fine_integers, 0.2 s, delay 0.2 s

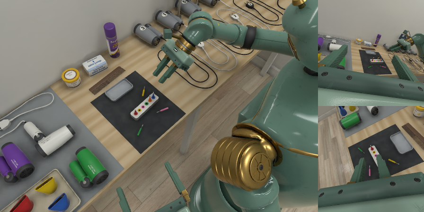R 472 119 163, 12 73 -67, 97 -22 -6, 28. L 224 410 262, 95 -31 -7, -30 -95 11, 110. Camera 107 493 816, 37 -38 -85, -70 -72 2
47250,11928,16328,-19420,-15110,-7980,2767,22416,41029,26222,20965,-2156,19182,11000

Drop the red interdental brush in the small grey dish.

47480,19390,11645,-21619,-16691,-6042,2767,22412,41017,26223,20953,-2167,19183,11000
